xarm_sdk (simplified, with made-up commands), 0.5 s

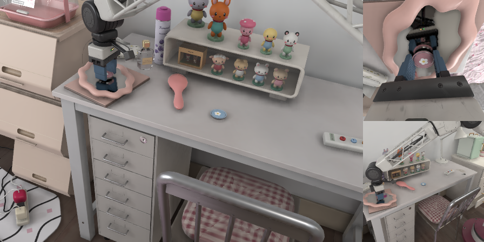R 1064 329 43, 0 0 -100, -64 77 0, 42. Camera 75 593 618, 70 -39 -60, -44 -90 8
arm.set_servo_cartesian([1064.4, 329.4, 42.8, 179.8, 0.0, -140.0])
arm.set_gripper_position(383)

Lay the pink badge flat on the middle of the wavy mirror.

arm.set_servo_cartesian([1064.3, 329.4, 41.8, 179.8, 0.0, -140.0])
arm.set_gripper_position(600)
